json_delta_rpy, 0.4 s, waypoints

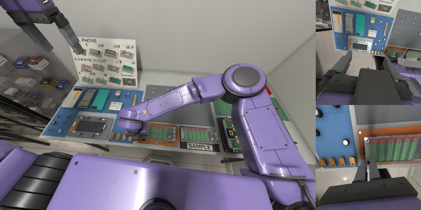R 258 118 848, 0 0 -100, 16 -99 0, 12. L 406 346 1198, 0 0 -100, 0 -100 0, 94. Base. Head 7 58. Camera 119 9 1382, 53 7 -85, 12 -99 0

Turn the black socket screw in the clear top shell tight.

{"right": {"position": {"x": 0.2, "y": 0.1, "z": -0.1}, "rotation": {"roll": 0.0, "pitch": 0.0, "yaw": 59.5}}}
